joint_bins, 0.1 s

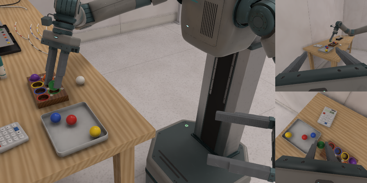R joints 68 26 -56 104 58 -95 -142, 696 -72 107, 40 22 -89, 43 -90 -3, 33. L joints -10 41 44 112 120 -75 133, 470 442 172, 62 -78 -7, -78 -62 8, 128. Torso joints 608. Camera 868 733 608, -44 -70 -57, -85 53 1

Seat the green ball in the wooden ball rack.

124 135 130 132 128 130 124 47 128 128 128 128 128 128 128 255 128
